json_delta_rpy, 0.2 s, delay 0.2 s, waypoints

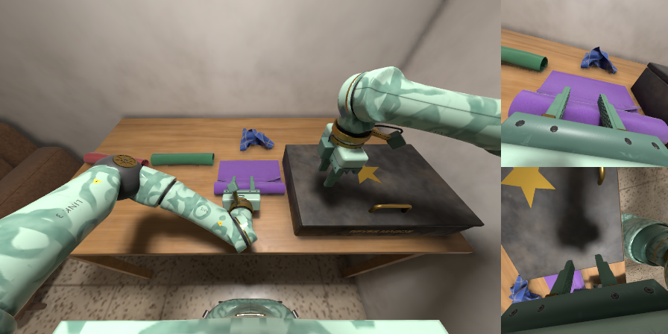R 429 -197 186, 0 -1 -100, -100 0 0, 40. L 510 26 48, 96 0 -28, 0 -100 0, 52. Base. Head 0 50. Camera 166 0 530, 64 0 -77, 0 -100 0

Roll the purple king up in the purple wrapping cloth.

{"right": {"position": {"x": 0.4, "y": -0.6, "z": -0.8}, "rotation": {"roll": 0.2, "pitch": 0.3, "yaw": -0.6}}, "left": {"position": {"x": 33.4, "y": 1.1, "z": -9.2}, "rotation": {"roll": 0.0, "pitch": 1.3, "yaw": 0.5}}, "base": {"forward": 0.0, "left": -0.3, "turn_left": 0.0}, "head": {"pan": -0.1, "tilt": 0.0}}
